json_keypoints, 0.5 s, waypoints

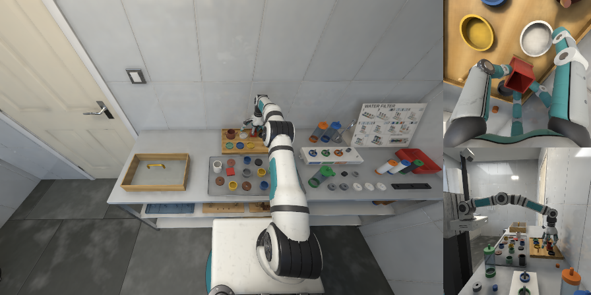R 797 -63 66, 0 0 -100, 90 -45 0, 40, tips 0 -28 146, 89 -29 145, 18 24 146, -15 22 146, -89 -29 145. Base. Camera 21 186 820, 64 -1 -77, -1 -100 0
{"arm": {"points": [797.0, -62.6, 185.7, 770.3, -49.3, 65.7, 823.8, -75.9, 65.7], "thumb": [0.0, -27.6, 145.9], "index": [89.2, -29.3, 145.2], "middle": [17.7, 23.6, 146.3], "ring": [-15.4, 21.6, 145.6], "little": [-89.0, -29.0, 144.9]}, "base": [0.0, 0.0, 0.000]}

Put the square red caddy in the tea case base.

{"arm": {"points": [797.0, -62.5, 185.7, 766.9, -47.6, 65.6, 827.3, -77.6, 65.7], "thumb": [0.0, -32.6, 145.9], "index": [88.8, -29.3, 145.3], "middle": [20.8, 28.0, 146.6], "ring": [-18.1, 26.6, 145.8], "little": [-88.6, -28.9, 145.1]}, "base": [-0.2, 0.2, 0.000]}
